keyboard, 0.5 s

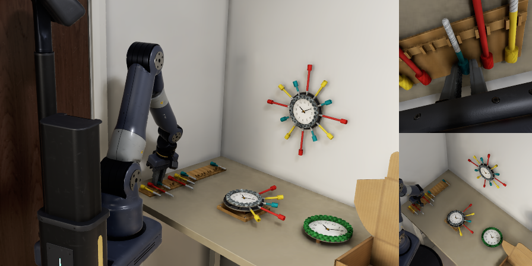R -128 787 1785, -21 95 21, -72 0 -70, 15. Camera 1607, 1 31 95, 100 -4 0

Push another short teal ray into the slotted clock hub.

> d1 r19 s1 x6
